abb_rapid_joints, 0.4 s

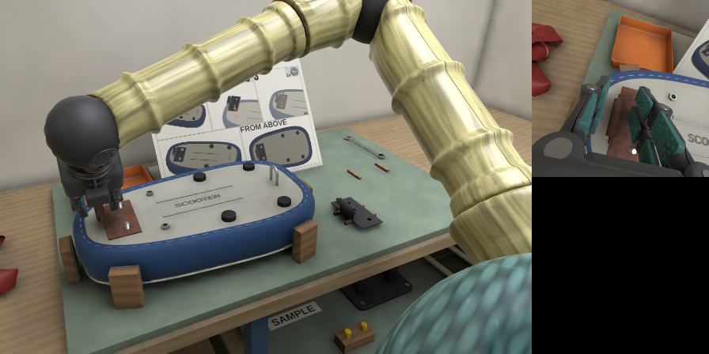R joints 127 30 67 118 -103 -85 -71, 723 -65 157, 61 -26 -75, -40 -92 0, 36. Torso joints 429. Camera 113 211 521, 57 -67 -47, -76 -65 0
MoveAbsJ [127.0,30.1,67.1,118.2,-103.3,-85.0,-71.1], vmax, fine, tool0;
g_MoveTo 36.1;
Set_torso [429.1];

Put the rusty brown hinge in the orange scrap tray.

MoveAbsJ [126.6,30.0,66.4,118.6,-104.1,-84.4,-70.2], vmax, fine, tool0;
